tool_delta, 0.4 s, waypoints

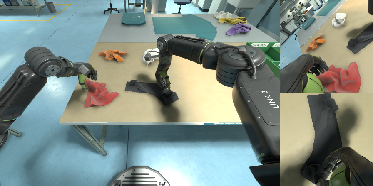R 143 467 434, 40 68 -62, -37 74 57, 27, tips 15 26 124, 21 68 125, 4 69 125, -12 69 122, -28 71 109. L -227 386 383, 1 100 4, -22 4 -97, 54, tips 15 -12 124, 21 -81 125, 4 -81 125, -13 -82 122, -28 -84 109. Base. Head 0 50. Camera 1334, 0 77 64, 100 0 0

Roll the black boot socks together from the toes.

R486464505468500500510t500494500i500507500m500505500r500507500l500506500 L501500500500500500501t501500500i500500500m500500500r500500500l500500500 B500500500
